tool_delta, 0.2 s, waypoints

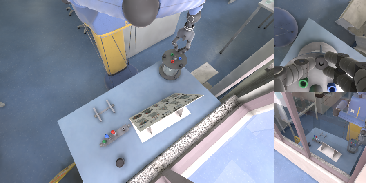R 325 728 700, 0 100 1, 91 0 -42, 14, tips 0 -20 177, 15 17 177, -15 16 178. Base. Camera 922, 0 90 43, 100 0 0

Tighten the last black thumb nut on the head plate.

R501500499500500495502t500499500i500502500m500502500 B500500500
